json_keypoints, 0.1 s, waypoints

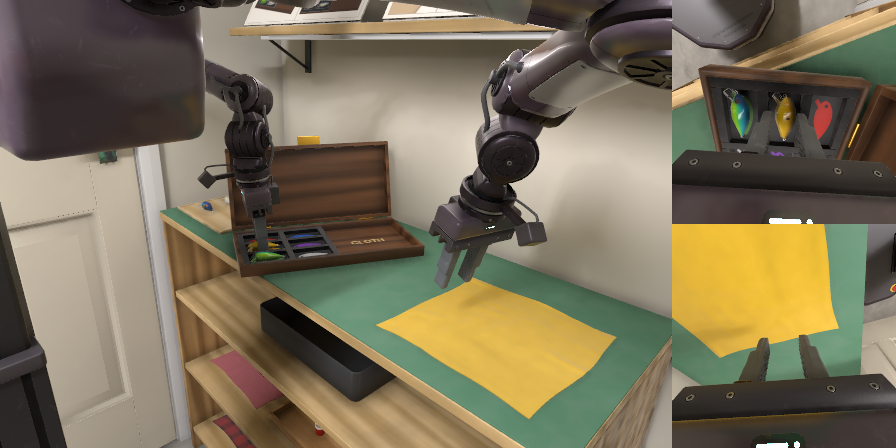R 428 -250 890, 9 28 -96, -95 32 0, 34. L 384 159 833, 7 -4 -100, 49 87 0, 28. Base. Camera -128 -548 1202, 67 65 -36, 70 -71 1
{"right": {"points": [417.0, -283.9, 1004.6, 453.9, -258.9, 890.0, 402.5, -241.6, 890.0]}, "left": {"points": [376.0, 163.6, 952.2, 395.6, 179.7, 832.5, 372.1, 138.2, 832.6]}, "base": [0.0, 0.0, 0.000]}

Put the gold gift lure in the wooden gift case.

{"right": {"points": [416.7, -283.0, 1005.2, 453.7, -258.0, 890.5, 402.2, -240.9, 890.5]}, "left": {"points": [366.7, 168.2, 985.5, 386.5, 184.3, 865.8, 362.9, 142.7, 865.9]}, "base": [0.1, 0.3, 0.000]}
